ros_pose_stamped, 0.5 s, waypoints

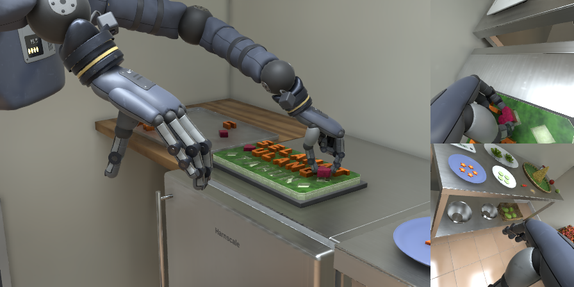R 473 -387 251, 0 0 -100, 100 0 0, 96, tips 15 -12 123, 21 106 124, 4 106 125, -13 107 122, -28 104 102. L 660 213 58, 0 0 -100, -99 -11 0, 13, tips 15 -27 124, 15 -65 126, 7 -45 63, -10 -43 56, -22 -42 51. Base. Camera 696 -1068 510, -20 93 -30, 98 21 -2
right_pose: {position: {x: 0.4730, y: -0.3870, z: 0.2514}, orientation: {x: -0.707, y: -0.707, z: 0.000, w: 0.000}}
right_gripper: {position: 0.0960}
right_thumb: {thumb_x: 0.0149, thumb_y: -0.0120, thumb_z: 0.1231}
right_index: {index_x: 0.0211, index_y: 0.1057, index_z: 0.1242}
right_middle: {middle_x: 0.0039, middle_y: 0.1063, middle_z: 0.1253}
right_ring: {ring_x: -0.0125, ring_y: 0.1067, ring_z: 0.1216}
right_little: {little_x: -0.0282, little_y: 0.1044, little_z: 0.1022}
left_pose: {position: {x: 0.6595, y: 0.2128, z: 0.0578}, orientation: {x: -0.745, y: 0.667, z: 0.001, w: 0.000}}
left_gripper: {position: 0.0127}
left_thumb: {thumb_x: 0.0152, thumb_y: -0.0274, thumb_z: 0.1242}
left_index: {index_x: 0.0148, index_y: -0.0655, index_z: 0.1257}
left_middle: {middle_x: 0.0070, middle_y: -0.0447, middle_z: 0.0627}
left_ring: {ring_x: -0.0100, ring_y: -0.0432, ring_z: 0.0555}
left_little: {little_x: -0.0220, little_y: -0.0417, little_z: 0.0508}
base: {forward: 0.0000, left: 0.0000, turn_left: 0.000}

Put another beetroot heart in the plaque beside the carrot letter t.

right_pose: {position: {x: 0.4729, y: -0.3864, z: 0.2517}, orientation: {x: -0.707, y: -0.707, z: 0.000, w: 0.000}}
left_pose: {position: {x: 0.6589, y: 0.2133, z: 0.0434}, orientation: {x: -0.745, y: 0.667, z: 0.001, w: 0.000}}
left_gripper: {position: 0.0000}
left_thumb: {thumb_x: 0.0152, thumb_y: -0.0354, thumb_z: 0.1222}
left_index: {index_x: 0.0168, index_y: -0.0555, index_z: 0.1227}
left_middle: {middle_x: 0.0069, middle_y: -0.0448, middle_z: 0.0628}
left_ring: {ring_x: -0.0102, ring_y: -0.0435, ring_z: 0.0553}
left_little: {little_x: -0.0215, little_y: -0.0419, little_z: 0.0514}
base: {forward: -0.0002, left: 0.0001, turn_left: 0.000}
